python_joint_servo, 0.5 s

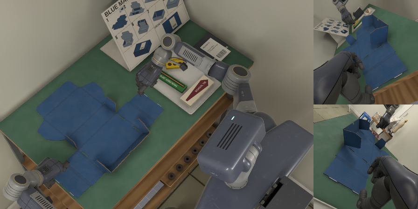R joints 42 75 -75 46 116 -85 -92, 584 -242 59, 7 16 -98, -1 99 16, 26, tips 16 18 106, 17 75 108, 6 43 74, -10 40 66, -22 39 60. L joints 43 67 -57 50 98 -92 -87, 571 258 59, 7 -16 -98, -3 99 -17, 26, tips 16 -18 107, 16 -75 108, 6 -44 74, -10 -40 66, -22 -39 60. Torso joints 499. Base. Camera -93 506 1604, 33 -40 -85, -75 -66 2
right.servo_j([0.730, 1.317, -1.314, 0.796, 2.023, -1.491, -1.599])
right.gripper.move(0.026)
right.move_thumb(0.016, 0.018, 0.106)
right.move_index(0.017, 0.075, 0.108)
right.move_middle(0.006, 0.043, 0.074)
right.move_ring(-0.010, 0.040, 0.066)
right.move_little(-0.022, 0.039, 0.060)
left.servo_j([0.747, 1.176, -1.003, 0.870, 1.718, -1.610, -1.520])
left.gripper.move(0.026)
left.move_thumb(0.016, -0.018, 0.107)
left.move_index(0.016, -0.075, 0.108)
left.move_middle(0.006, -0.044, 0.074)
left.move_ring(-0.010, -0.040, 0.066)
left.move_little(-0.022, -0.039, 0.060)
torso.move(0.499)
base.move(0.000, 0.000, 0.000)

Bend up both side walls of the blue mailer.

right.servo_j([0.684, 1.236, -1.401, 0.773, 1.955, -1.438, -1.607])
right.move_index(0.017, 0.076, 0.108)
right.move_little(-0.021, 0.039, 0.060)
left.servo_j([0.716, 1.087, -1.064, 0.857, 1.624, -1.566, -1.535])
left.move_middle(0.006, -0.043, 0.074)
left.move_little(-0.021, -0.039, 0.060)
